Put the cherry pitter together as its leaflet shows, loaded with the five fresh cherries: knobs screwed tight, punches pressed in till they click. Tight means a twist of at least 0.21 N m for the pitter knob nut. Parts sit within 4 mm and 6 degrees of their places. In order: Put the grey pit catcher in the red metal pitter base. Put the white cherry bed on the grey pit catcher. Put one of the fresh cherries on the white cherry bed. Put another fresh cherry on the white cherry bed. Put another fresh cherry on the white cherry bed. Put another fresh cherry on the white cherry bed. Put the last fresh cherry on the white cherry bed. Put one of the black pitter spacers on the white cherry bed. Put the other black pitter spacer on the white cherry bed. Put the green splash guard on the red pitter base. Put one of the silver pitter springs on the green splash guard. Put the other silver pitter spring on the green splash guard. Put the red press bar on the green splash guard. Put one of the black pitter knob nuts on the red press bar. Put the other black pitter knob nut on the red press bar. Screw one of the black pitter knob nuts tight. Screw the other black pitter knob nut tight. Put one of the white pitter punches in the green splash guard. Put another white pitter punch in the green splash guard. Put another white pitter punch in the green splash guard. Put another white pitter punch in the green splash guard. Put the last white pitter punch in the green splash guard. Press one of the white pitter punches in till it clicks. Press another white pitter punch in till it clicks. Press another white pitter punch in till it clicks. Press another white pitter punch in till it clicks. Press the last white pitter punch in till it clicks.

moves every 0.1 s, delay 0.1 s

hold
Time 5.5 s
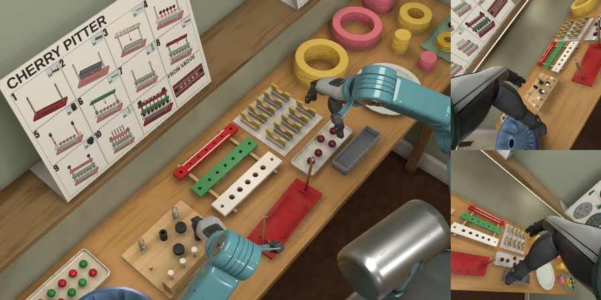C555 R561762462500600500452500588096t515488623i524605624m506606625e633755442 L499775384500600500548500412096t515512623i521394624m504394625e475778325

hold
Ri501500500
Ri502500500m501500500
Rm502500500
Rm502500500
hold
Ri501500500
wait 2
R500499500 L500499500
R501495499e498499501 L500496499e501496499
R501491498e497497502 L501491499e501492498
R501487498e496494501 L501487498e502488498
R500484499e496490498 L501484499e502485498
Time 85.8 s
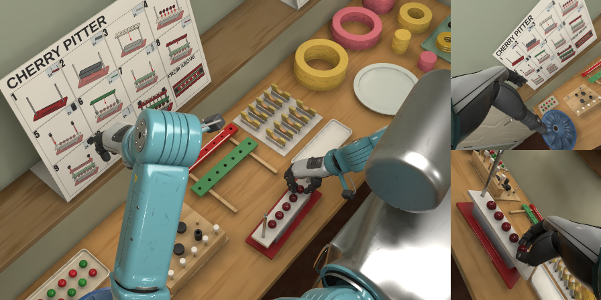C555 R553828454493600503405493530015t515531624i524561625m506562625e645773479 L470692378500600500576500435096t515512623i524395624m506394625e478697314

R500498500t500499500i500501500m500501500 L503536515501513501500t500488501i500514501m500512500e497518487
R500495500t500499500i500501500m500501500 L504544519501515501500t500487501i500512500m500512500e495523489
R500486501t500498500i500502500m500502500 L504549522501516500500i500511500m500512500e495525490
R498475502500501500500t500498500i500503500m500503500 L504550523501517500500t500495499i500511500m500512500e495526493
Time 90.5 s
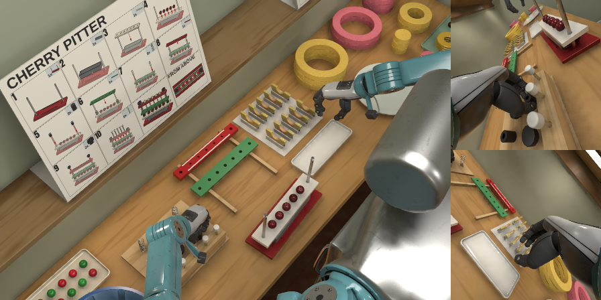C555 R575810503494600503411493546029t515525624i524569626m506569626e666736485 L487837427503600506461507408016t516469624i524437625m506438625e481765337

Lt499500500i500500501m501500500
Lt500495499i500502500m500501499
Lt501490497i499503499m500503498
Lt501487495i499506497m499506497
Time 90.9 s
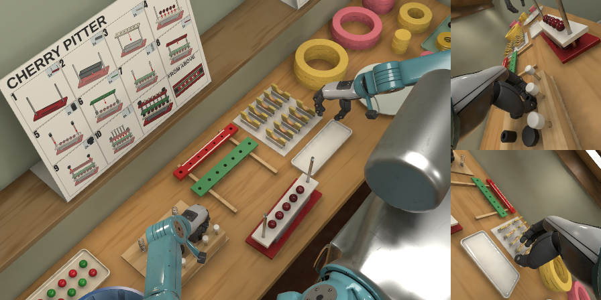C555 R575810503494600503411493546029t515525624i524569626m506569626e666736485 L487837427503600506461507408015t515469625i524438626m507439626e481765337

Lt501488496
L500494500t501488496i499508497m500507497
L500483500500499500500i499508498m500507498e493489496
L503470502500498500500e490483495
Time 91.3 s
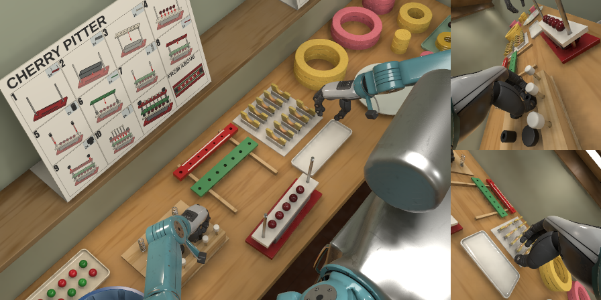C555 R575811503494600503411493546029t515525624i524569626m506569626e666736485 L487837427503600506461507408012t516466624i524439625m506440625e481764337

L510461506500496500500e489480495
L519459511500495500500
L529463516500494500500
L537468521500494500500
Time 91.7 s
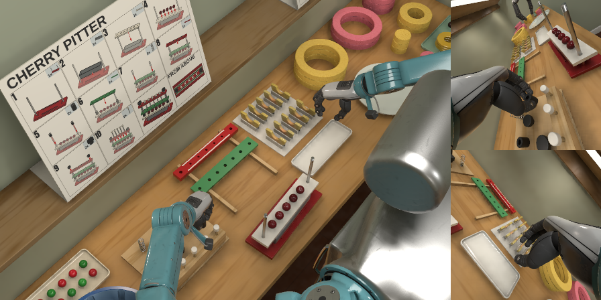C555 R575811503494600503411493546029t515525624i524569626m506569626e666736485 L491822429502600507465507406011t516467624i524439625m506441625e477757335

L542474523500494499500
L545479523500494499500
L546482523500494499500
L546482523500494500500
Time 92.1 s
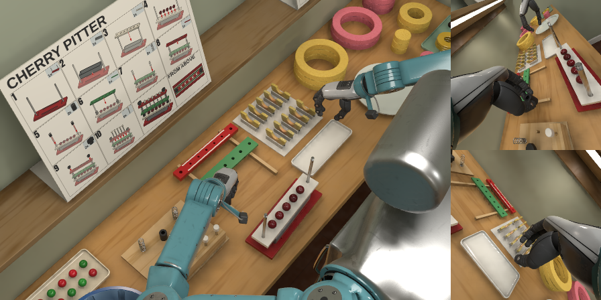C555 R575810503494600503411493546029t515525624i524569626m506569626e666736485 L507810438502600507474507404011t516467624i524439625m506441625e477756344

L546483523500494500500
L547483522500494500500
L547483521501494500500
L546482521501494500500e522500540
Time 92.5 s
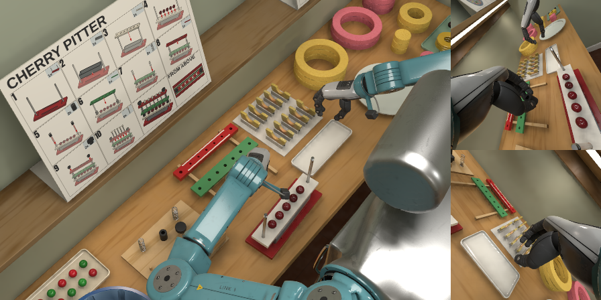C555 R575810503494600503411493546029t515525624i524569626m506569626e666736485 L527803447501600506482507402011t516467624i524439625m506441625e484760359

L546482521500494500500
L546484520500494500500
L545487518500495500500
L537490515500496500500e525494530
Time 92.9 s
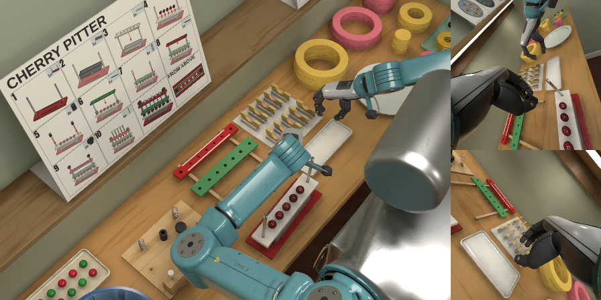C555 R575810503494600503411493546029t515525624i524569626m506569626e666736485 L546796456500600507491507401011t516467624i524439625m506441625e494760375

R500500500 L526495510500497500500e515488522
L514499506501498500500e507489513
L507501503e503494506
Le502498502
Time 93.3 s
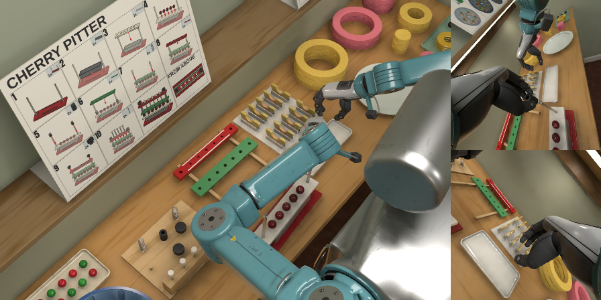C555 R575811503494600503411493546029t515525624i524569626m506569626e666736485 L558794461500600507496507400011t516467624i524439625m506441625e502756385

L501500500
hold
hold
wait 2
L499505500
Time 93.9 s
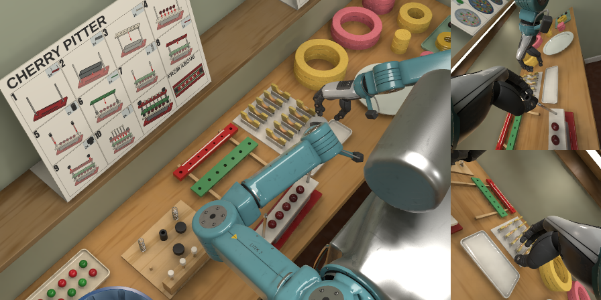C555 R575811503494600503411493546029t515525624i524569626m506569626e666736485 L559794461500600508496508400011t516467624i524439625m506441625e502756386

L499511501
L499512501
L500511500
L500514500
